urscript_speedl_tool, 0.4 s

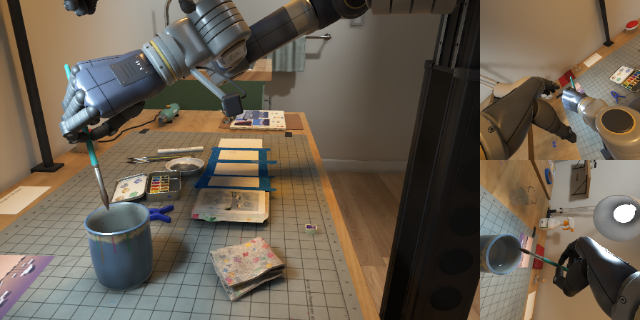R -211 144 448, -65 71 27, -50 -13 -86, 0, tips 18 37 106, 19 55 109, 6 44 67, -10 41 60, -21 40 54. L -117 -24 428, 0 100 0, 100 0 -9, 96, tips 15 12 123, 21 -106 124, 4 -106 125, -13 -107 122, -28 -104 102. Camera 350, 0 36 93, 100 0 0

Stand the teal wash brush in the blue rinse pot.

speedl(in_tool([0.102, 0.003, 0.063, 0.00, 0.00, 0.00]), a=5) # right
rq_move(255) # right
set_thumb([0.000, 0.000, 0.000]) # right
set_index([0.000, 0.000, 0.000]) # right
set_middle([0.000, 0.000, 0.000]) # right
set_ring([0.000, 0.000, 0.000]) # right
set_little([0.000, 0.000, 0.000]) # right
speedl(in_tool([0.000, 0.000, 0.000, 0.00, 0.00, 0.00]), a=5) # left
rq_move(0) # left
set_thumb([0.000, 0.000, 0.000]) # left
set_index([0.000, 0.000, 0.000]) # left
set_middle([0.000, 0.000, 0.000]) # left
set_ring([0.000, 0.000, 0.000]) # left
set_little([0.000, 0.000, 0.000]) # left
